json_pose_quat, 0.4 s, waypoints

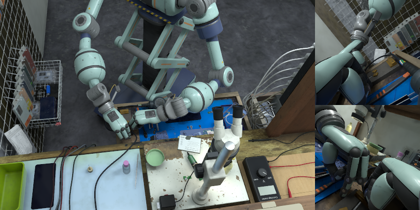R 581 273 20, -2 42 -91, 37 84 39, 0, tips 21 44 80, 17 48 125, 6 44 74, -10 40 66. L 527 261 17, 30 -29 -91, -65 63 -42, 0, tips 21 -44 80, 18 -46 123, 6 -44 74, -10 -40 66. Camera 1011 662 1103, -48 -29 -83, -59 80 6
{"right": {"position": [0.581, 0.273, 0.020], "rotation": [0.051, -0.183, -0.959, -0.212], "gripper": 0.000, "thumb": [0.021, 0.044, 0.080], "index": [0.017, 0.048, 0.125], "middle": [0.006, 0.044, 0.074], "ring": [-0.010, 0.040, 0.066]}, "left": {"position": [0.527, 0.261, 0.017], "rotation": [0.083, -0.382, 0.898, -0.199], "gripper": 0.000, "thumb": [0.021, -0.044, 0.080], "index": [0.018, -0.046, 0.123], "middle": [0.006, -0.044, 0.074], "ring": [-0.010, -0.040, 0.066]}}

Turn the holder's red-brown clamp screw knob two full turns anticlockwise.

{"right": {"position": [0.586, 0.268, 0.031], "rotation": [0.052, -0.183, -0.959, -0.212], "thumb": [0.021, 0.044, 0.081], "index": [0.017, 0.049, 0.125]}, "left": {"position": [0.530, 0.258, 0.016], "rotation": [0.084, -0.383, 0.898, -0.200], "thumb": [0.021, -0.044, 0.081], "index": [0.014, -0.070, 0.129], "middle": [0.006, -0.043, 0.075]}}
